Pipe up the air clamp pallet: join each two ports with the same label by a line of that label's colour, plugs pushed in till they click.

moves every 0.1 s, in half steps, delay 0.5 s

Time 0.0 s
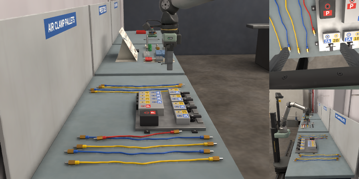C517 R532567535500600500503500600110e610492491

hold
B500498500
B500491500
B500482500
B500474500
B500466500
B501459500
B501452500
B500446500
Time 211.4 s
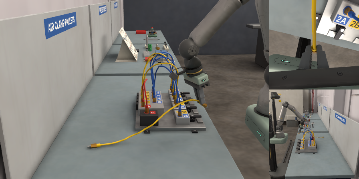C517 R567605538521597507463501593010e622488541

R460510531484484533500
R449518525482480533500
R437526516480478530500
R445534507484482525500
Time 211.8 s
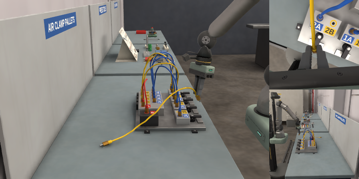C517 R565603555481598489456502590010e640485546

R469538499489492518500
R487530493
R497514495499500504500
hold
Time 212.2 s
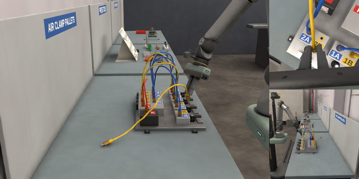C517 R555606562461588472444501583010e630486549

hold
hold
hold
hold
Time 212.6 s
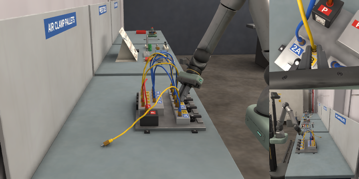C517 R547614563452579462438500578010e614491555

R500506500496500501500
R500510498493500502500
R500514498
R502514499
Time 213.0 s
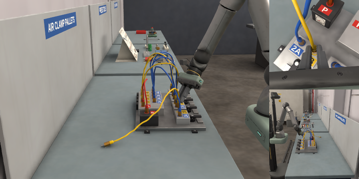C517 R548614563452579462438500578010e614491555

R500514500e482508500
R500514500
R500518500
R500520500
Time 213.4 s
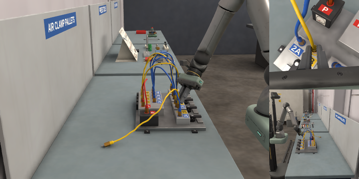C517 R547615563451577460438501578010e612492556

R499520498
R499524498
R499528498
R500532498
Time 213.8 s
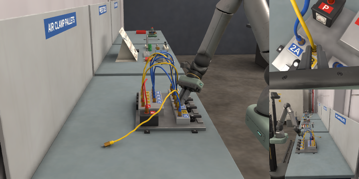C517 R548618563450577460438501578010e609493557

hold
R499526496
hold
hold
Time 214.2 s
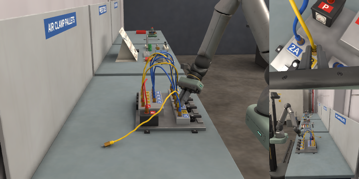C517 R547619563449576459438501578010e607494558

R499514498
R499508498
R500502498
R500496498
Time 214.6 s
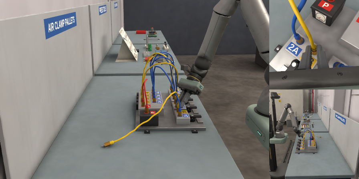C517 R548620563449576459438501578010e606495559

hold
hold
R500500500500500500500
hold
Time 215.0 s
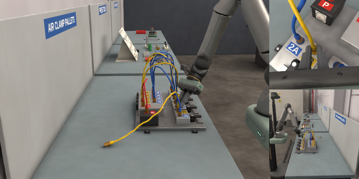C517 R548620563450577460438501578010e606495558

hold
hold
R500500500500500500522
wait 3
R500498502
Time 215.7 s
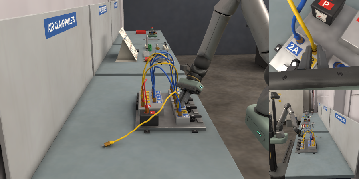C517 R548620563451578460438501579010e607494558

R512482509
R526462519
R539444518503502497500
R543436508507506489500
R539440491511510480500
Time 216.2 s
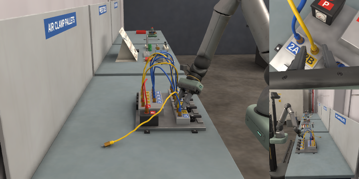C517 R548620563451578460438501578032e607494558

R528450478514514477500
R521454472516518475500
R518456469516520475500
R506460466515524473500
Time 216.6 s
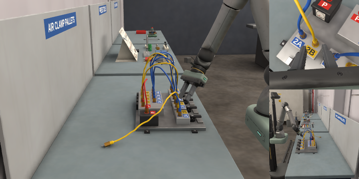C517 R554611566452579462439501579032e617490555

R494466464513530472500
R489468460511532472500
R480468454510540467500
R466472445508552465500
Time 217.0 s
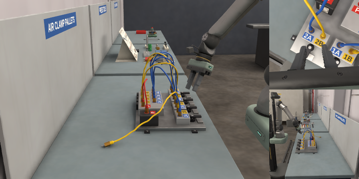C517 R560599561463590477449502586032e640485548

R453478439505558464500
R445482439500562465500
R438490442496564466500
R437496444493564469500
